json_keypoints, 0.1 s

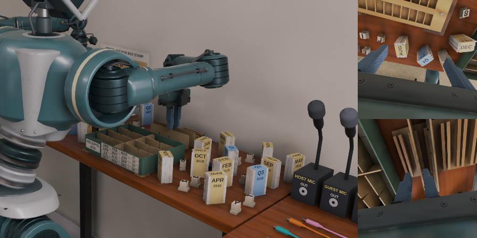R 503 -21 879, 0 0 -100, 100 0 0, 22. L 379 339 983, -1 0 -100, 0 -100 0, 110. Base. Camera -620 -1021 1377, 72 63 -30, 67 -74 5
{"right": {"points": [502.4, -20.9, 999.0, 481.6, -21.0, 879.0, 523.5, -21.0, 879.0]}, "left": {"points": [380.5, 338.8, 1102.6, 379.1, 274.2, 982.4, 379.1, 404.2, 982.8]}, "base": [0.0, 0.0, 0.000]}

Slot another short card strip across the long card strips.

{"right": {"points": [507.9, -21.5, 976.0, 487.6, -21.4, 855.9, 529.5, -21.4, 856.1]}, "left": {"points": [380.4, 338.7, 1102.6, 378.9, 274.1, 982.4, 378.9, 404.1, 982.8]}, "base": [0.2, 0.0, 0.000]}
